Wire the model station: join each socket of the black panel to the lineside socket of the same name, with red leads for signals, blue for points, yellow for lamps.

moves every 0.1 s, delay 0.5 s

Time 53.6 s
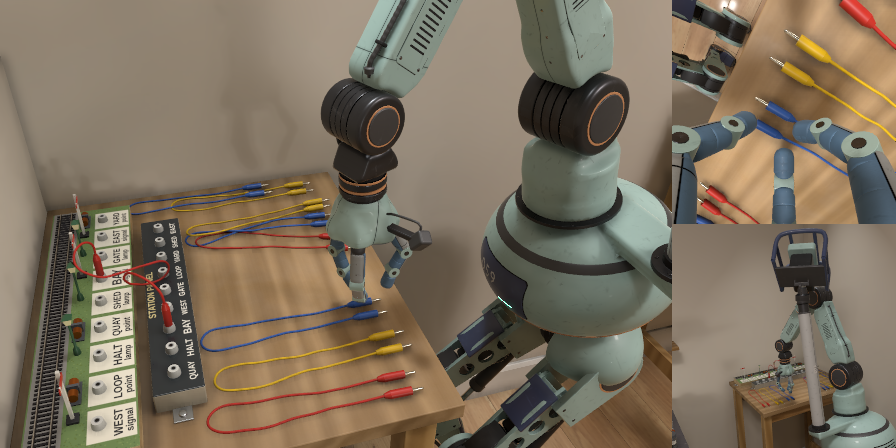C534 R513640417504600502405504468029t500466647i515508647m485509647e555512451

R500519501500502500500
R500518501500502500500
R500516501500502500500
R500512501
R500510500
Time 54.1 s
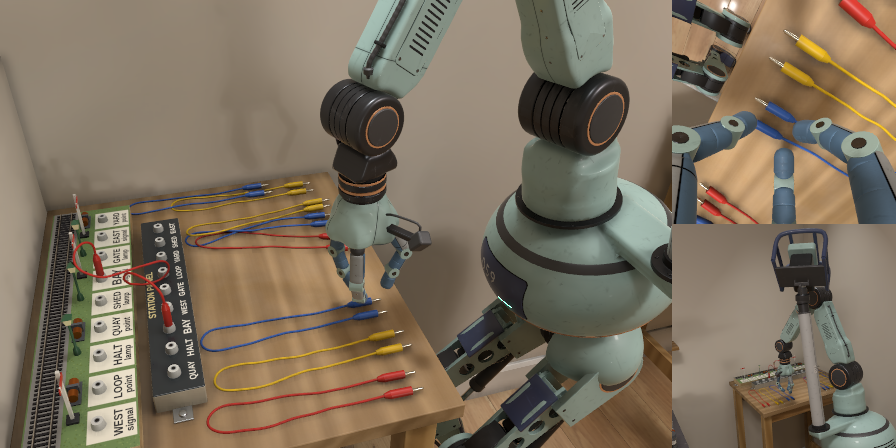C534 R513641417504600501405504468029t500466647i515508647m485509647e554512451

R500507500
R500505500
R500503500
R500502500
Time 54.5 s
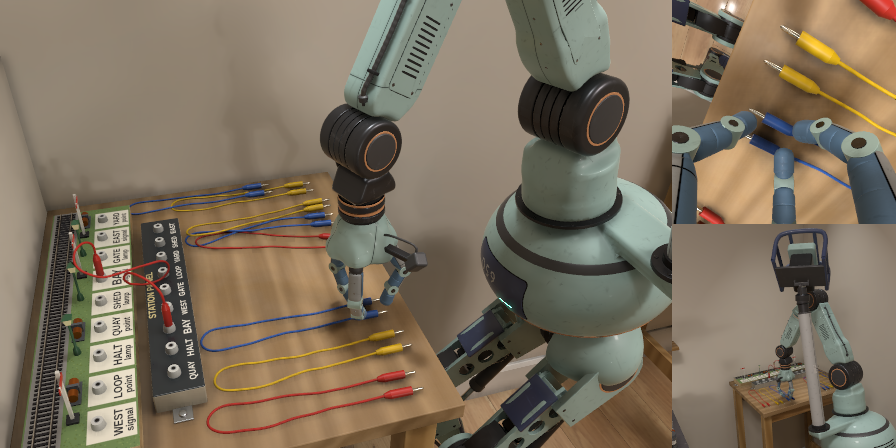C534 R513649418504600501404505471029t500466647i515508647m485509647e549515447

hold
hold
Rt500500499i499500500m501499500
hold
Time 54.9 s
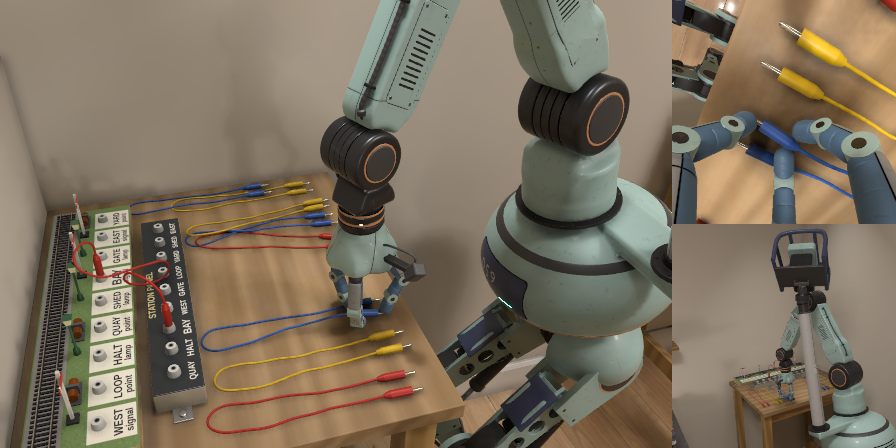C534 R513652418504600501404504471030t500466647i515508647m485509647e547517446

Ri498500500
Rt500501500
Rt500501501
Ri498500500
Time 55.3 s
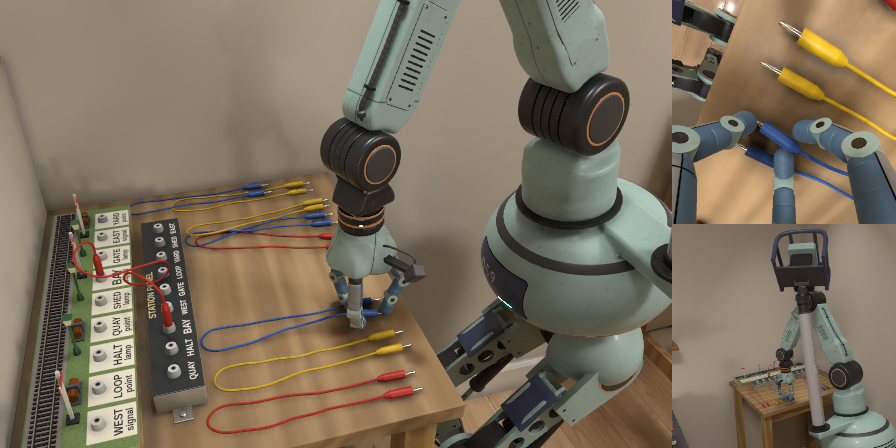C534 R513652418504600501404504471029t500466647i515508647m485509647e547517446

hold
hold
Ri499498500
hold
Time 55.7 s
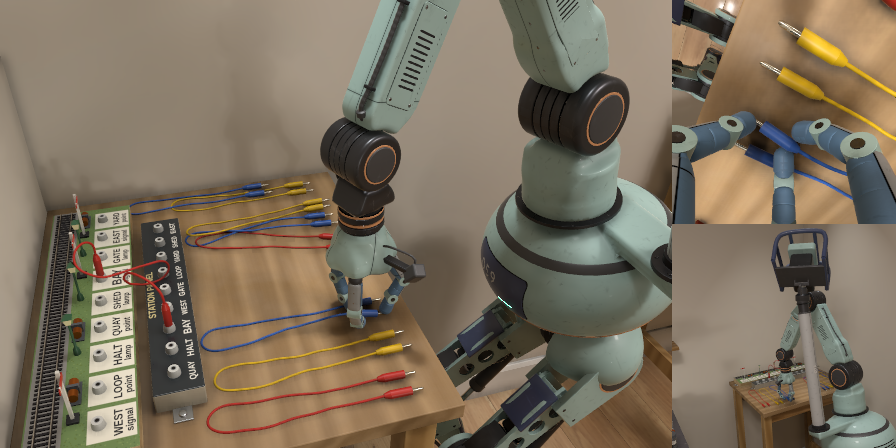C534 R513652418504600501404504471028t500466646i514508646m486508647e547517446

Ri500497500
Ri500498500
R500501500500500499500
R499500500502500492500
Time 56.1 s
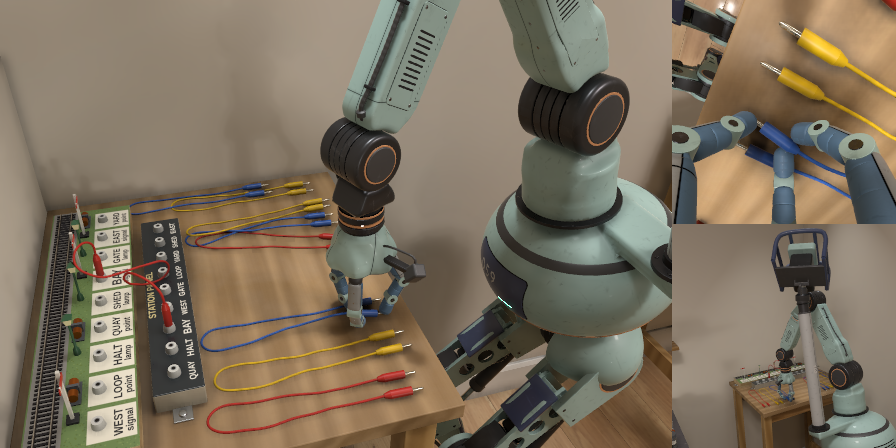C534 R513652418504600501404504471027t500466647i512508647m486508647e547517446

R498500499504500485500i499500500
R497500499505500482500i499499500
R498500499506500481500
R498500499506500481500
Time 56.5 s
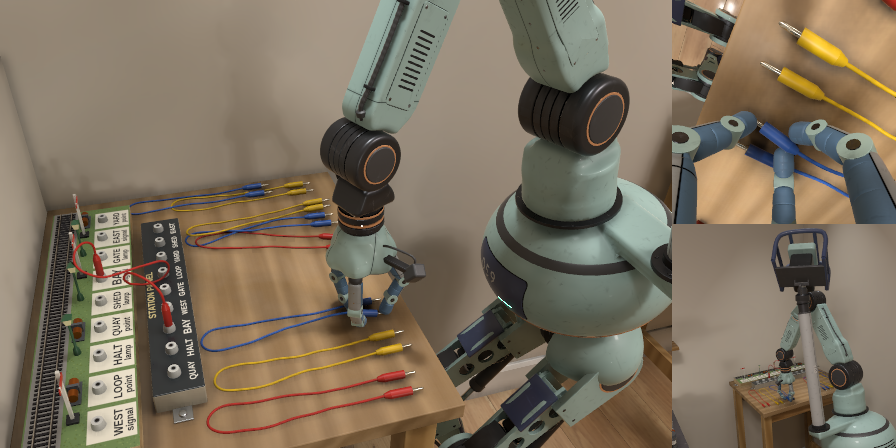C534 R513652418504600501404504471026t500466647i512506647m486508647e547517446

R498501499505500481500
R498501500505500481500
R498501500505500481500
R498501500505500481500
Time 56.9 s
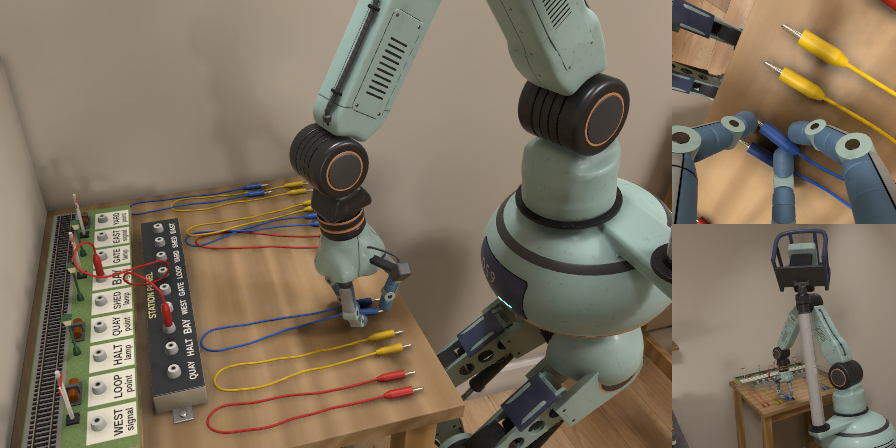C534 R512652418522597506407523472025t500467647i512506647m486507646e541521443

R498501500505500482500
R499501500504500489500
hold
hold
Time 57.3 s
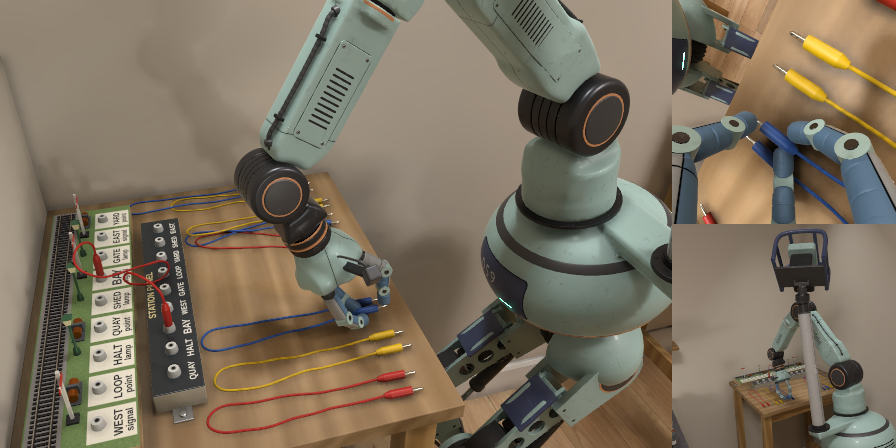C534 R512651418549586514417551475025t500467647i512505647m486507646e530532439

hold
hold
Rt500506500i496500500m505498500
hold
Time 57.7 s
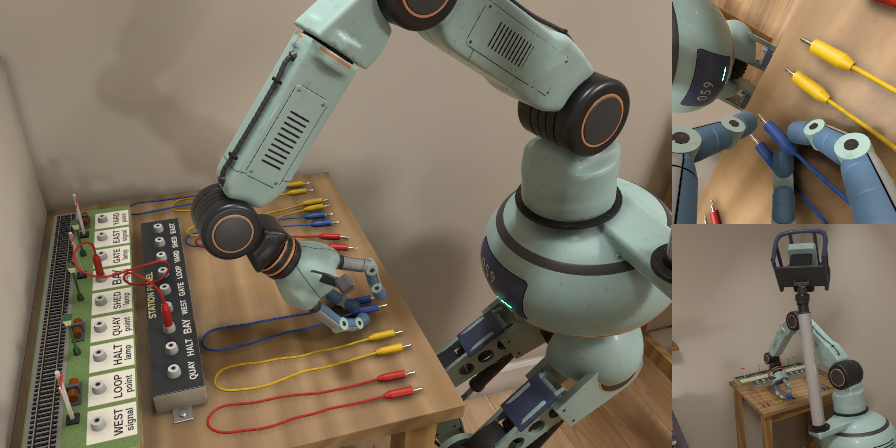C534 R512651418568571520432570480025t500467647i512505647m486507647e521544435

Rt500506500i499501500m503499500
Rt500506500m500501499
Rt500506500
Rt500506500i498500499
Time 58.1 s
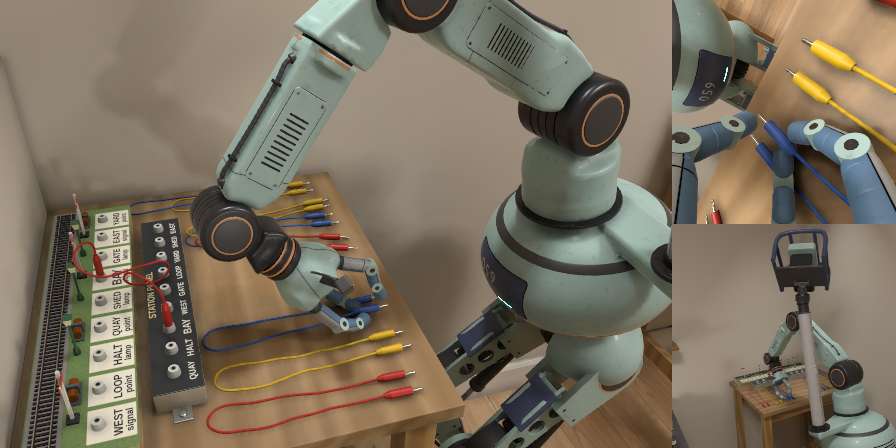C534 R512651418568571520432571480025t500467647i512505647m486507647e521544435

Rt500506500
Rt500506500
Rt500506500
Rt500506500
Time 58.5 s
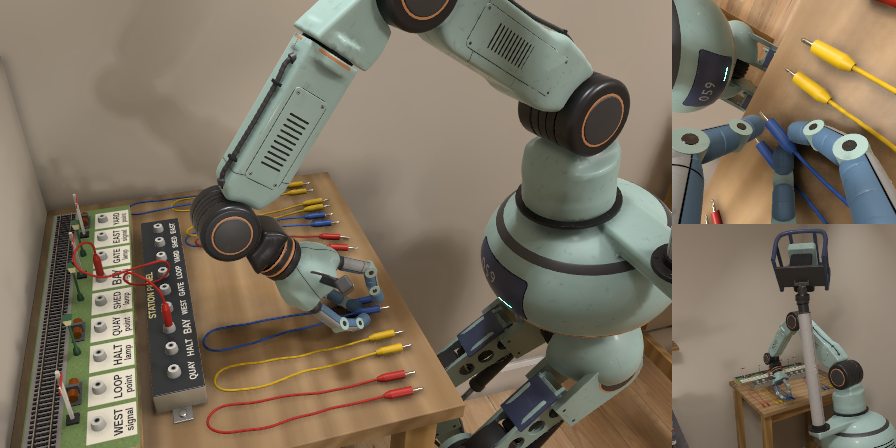C534 R512651418568571520432571480020t500474647i512506648m488507647e521544435

Rt500506500
hold
Rt500504497i492496496m507496497
Rt500508495i487493493m512493494
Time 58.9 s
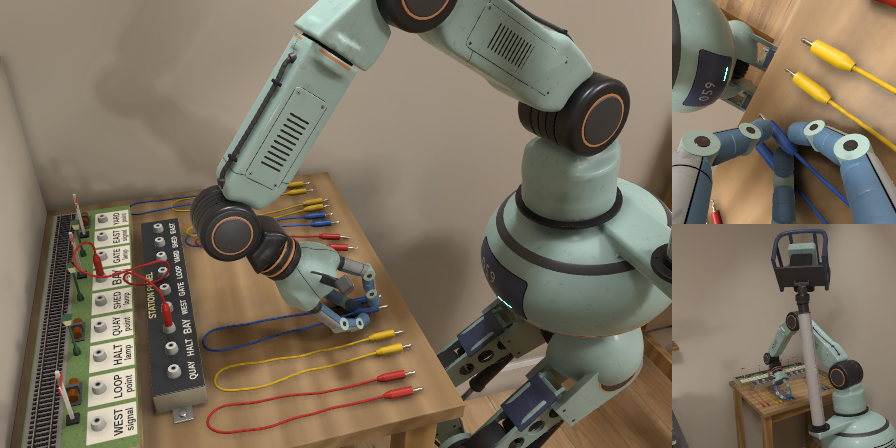C534 R512651418568571520432571480015t500481647i511506647m487507647e521544435

Rt500510495i484491491m516491492
Rt500509496
R500500500499500502500
R501499500498500505500
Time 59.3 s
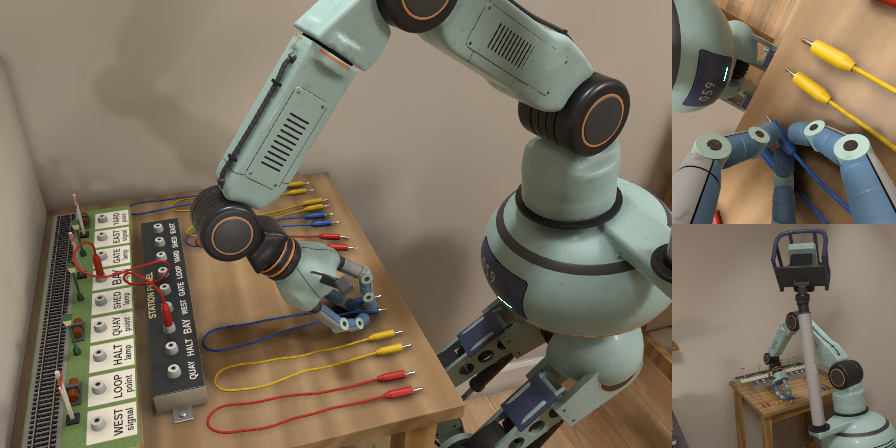C534 R512651418568571520432571480011t500488647i511506647m487508647e521544435

R502498500497500508500
R503498501497500511500
R503497501497500514500
R504495501496500515500
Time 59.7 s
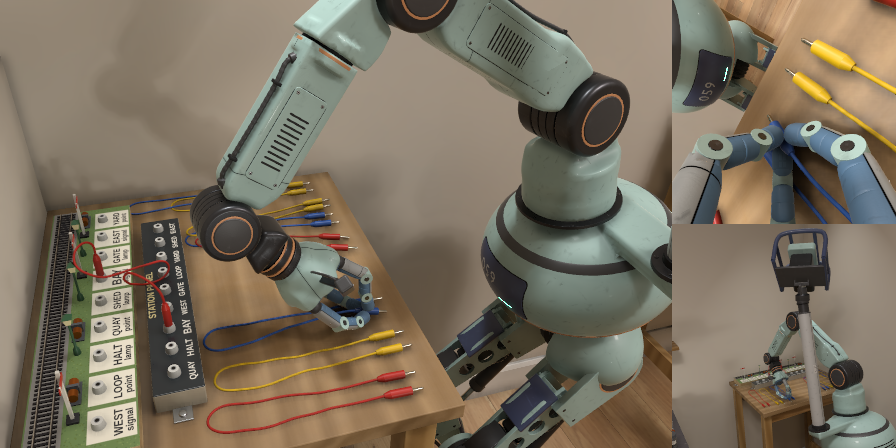C534 R512651418568571520432571480006t500491645i509504646m488505646e521544435

R505494501495500515500
R506492502495500515500
R506490502496500516500
R505488501495500517500
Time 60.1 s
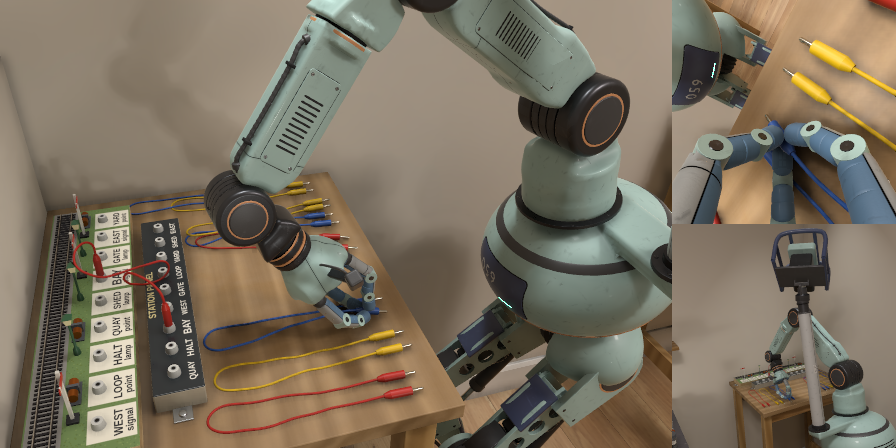C534 R512651418559579518425562477006t500491645i509504646m488506647e525537437

R505486501495500517500
R504485501495500517500
R502489500496500514500
R501494500498500507500
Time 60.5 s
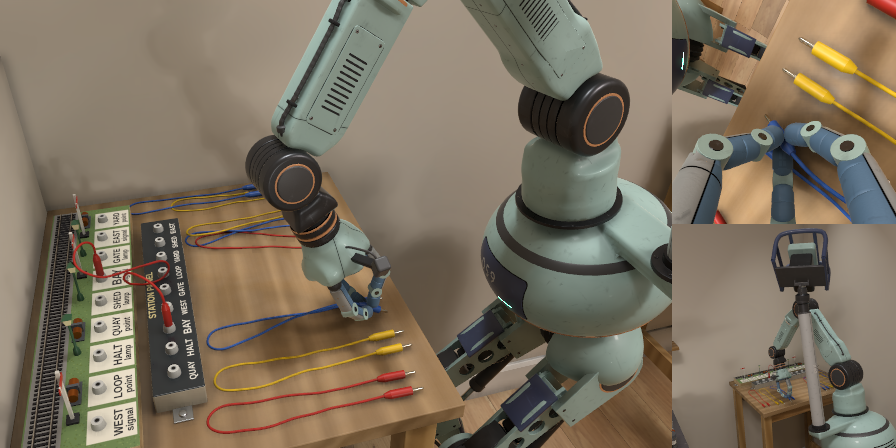C534 R514649418542590512414544474006t500491645i509504646m488506647e536525442

hold
hold
hold
hold
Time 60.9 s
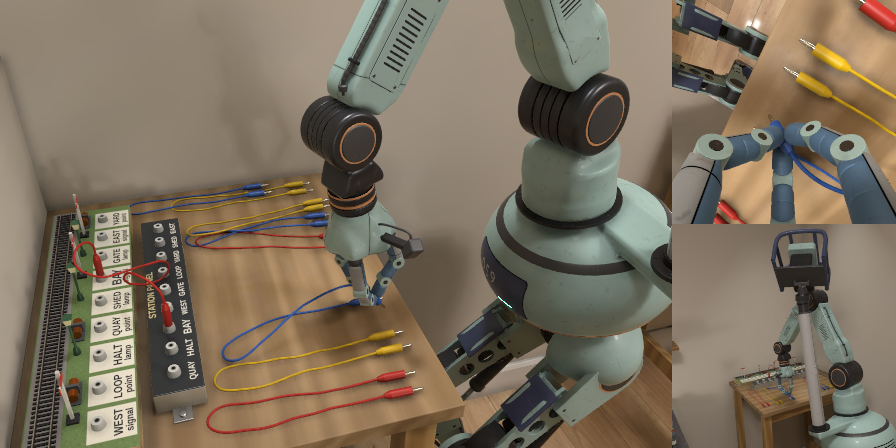C534 R515643419515599504405515472005t500491645i509504646m488505647e550514449

R488496494499503503500
R475492489498506507500
R467489485498507510500
R462487482497509512500
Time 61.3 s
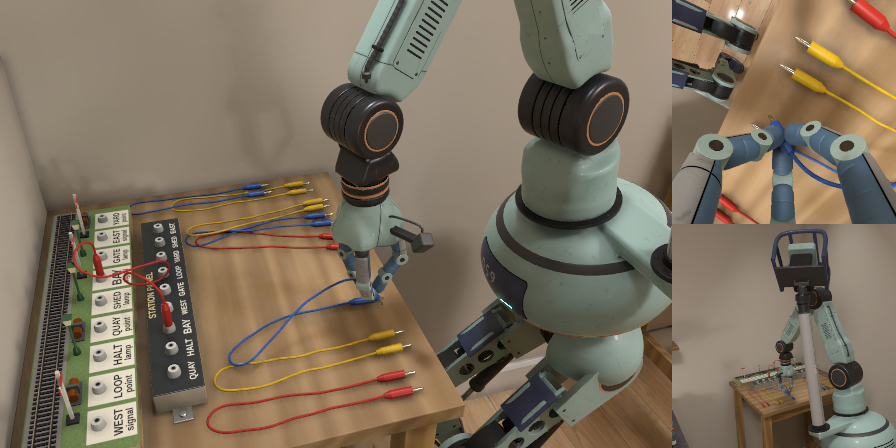C534 R515642419508600502405509471005t500491645i509503646m488505647e554512451

R460486481497510512500
R459486481498509512500
R459486480499509513500
R459487480499510513500
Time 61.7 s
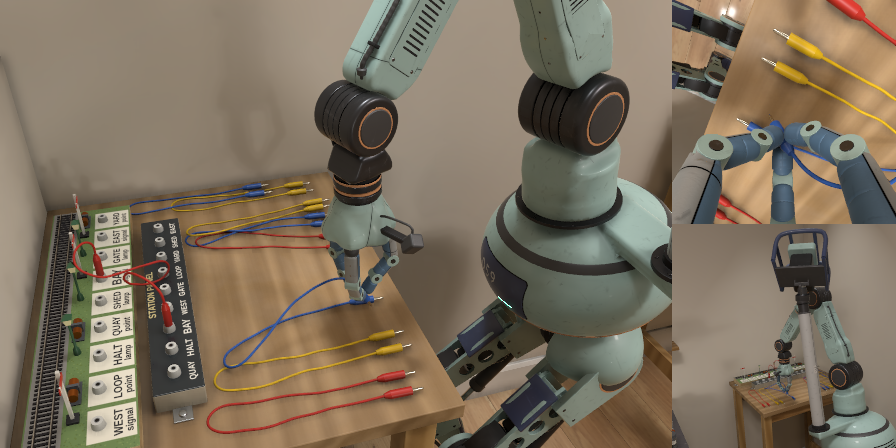C534 R510640416504600501403504476005t500491645i509503646m488505647e553512450

R460488482499509513500
R459490483499509513500
R458492483500509513500
R457495483501509512500
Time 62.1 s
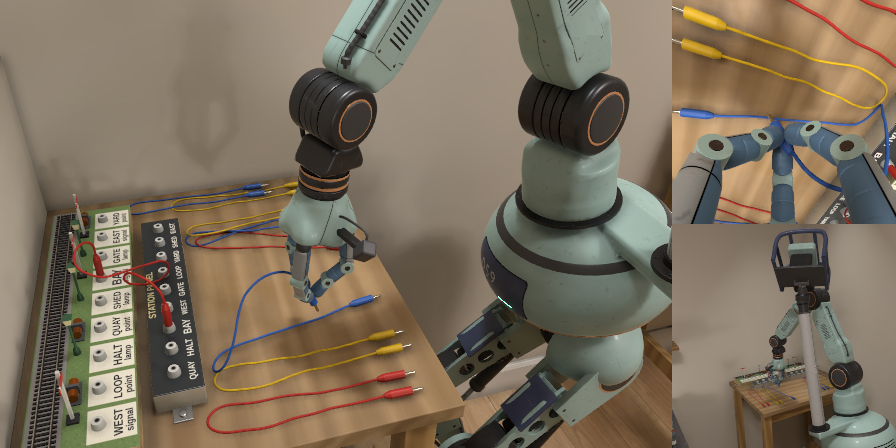C534 R492634408486599498402486489005t500491645i509503646m488505647e552514448

R458499482501507509500
R464502480500504506500
R479505477500502504500
R495508476
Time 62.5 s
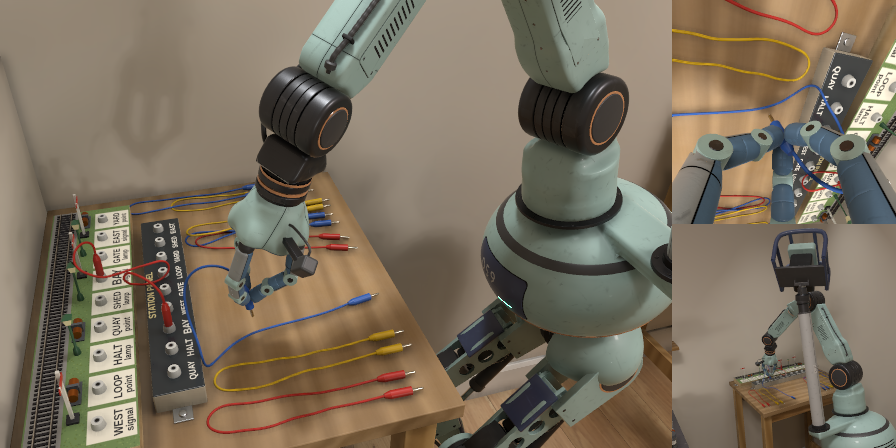C534 R473629399468595500405468504005t500491645i509503646m488505647e547517444

R502511483
R502512492
R501508497
hold
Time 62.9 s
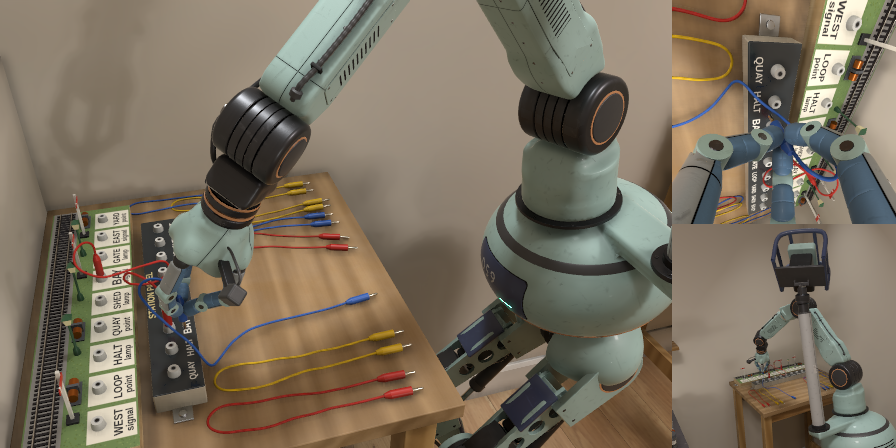C534 R455628391456590505411456513005t500491645i509503646m488505647e539525436

hold
hold
hold
hold
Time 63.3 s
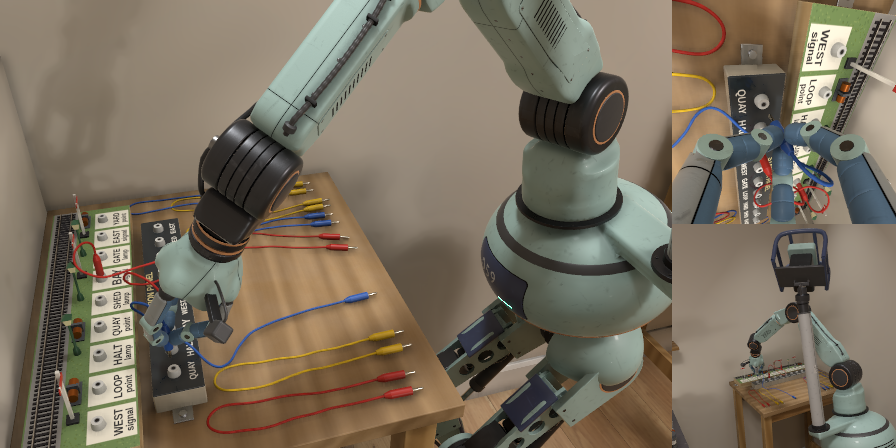C534 R454632384454589505412454513005t500491645i509503646m488505647e537530431

hold
hold
hold
hold
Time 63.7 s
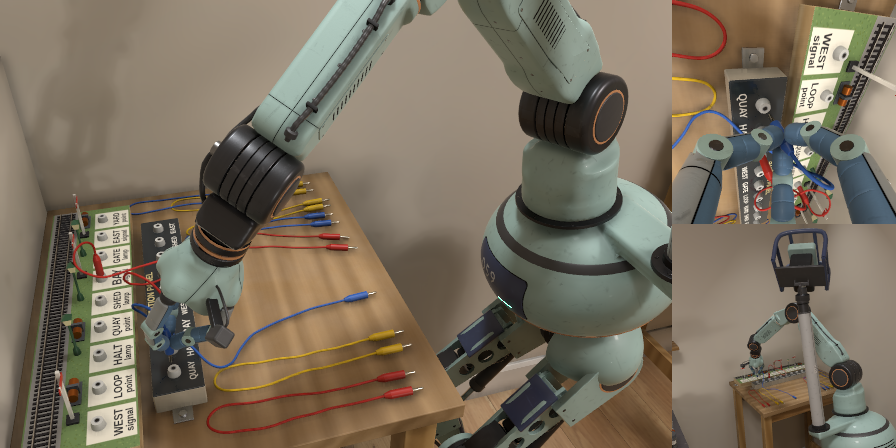C534 R454633384454589505412454513005t500491645i509503646m488505647e536530430

hold
R501503500
R501507499
R501507499501500499500
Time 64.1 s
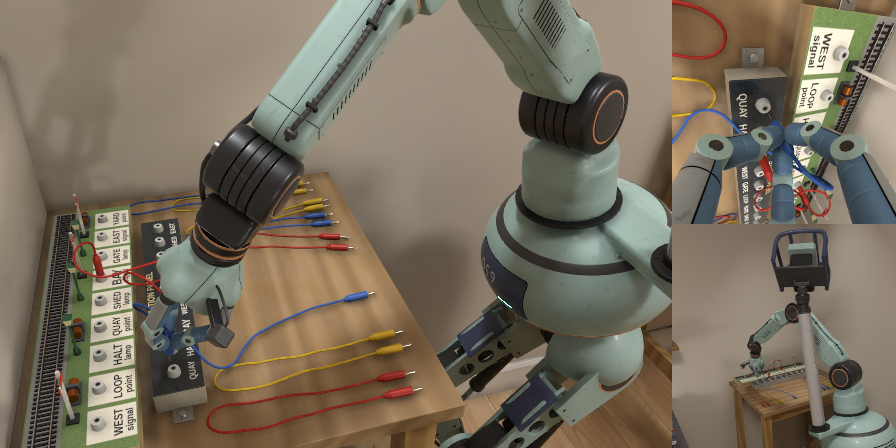C534 R454633384454589505412454513005t500491645i509503646m488505647e536530430

R500505500
R499503500500500500500
R499501501
R499501501
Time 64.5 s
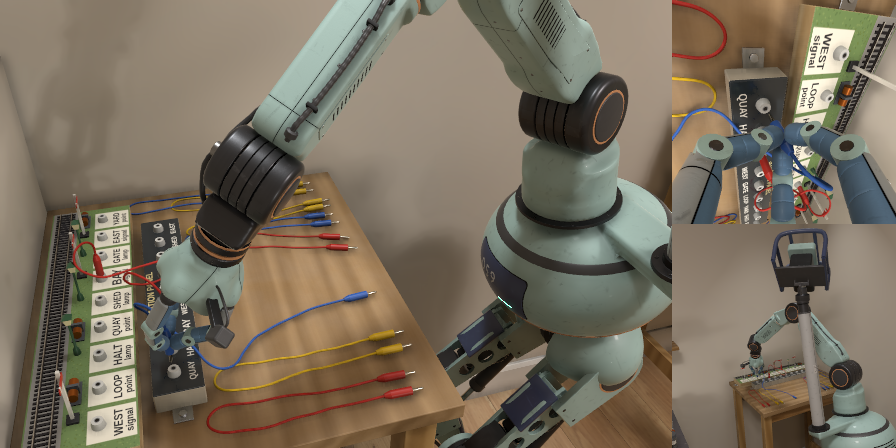C534 R455633384454589505412454513005t500491645i509503646m488505647e536530430

R499502501
hold
R500502500
R500502500
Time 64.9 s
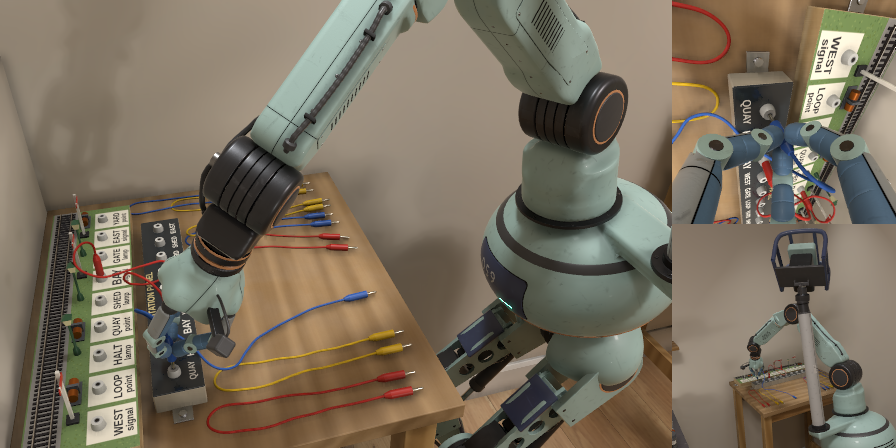C534 R455636383455589506412455513005t500491645i509503646m488505647e535532429

hold
hold
R500501500
R500502500
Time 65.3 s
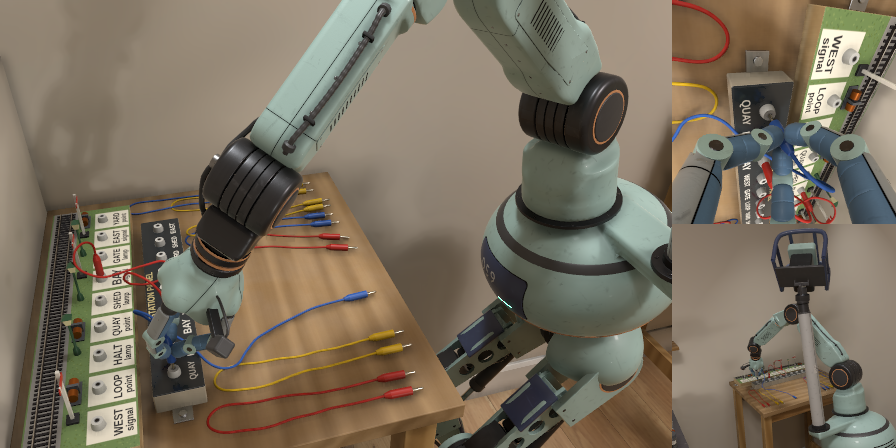C534 R454636384455589506412454513005t500491645i509504646m488505647e535532429

R500504500
R500506500
R500507499
R500507499
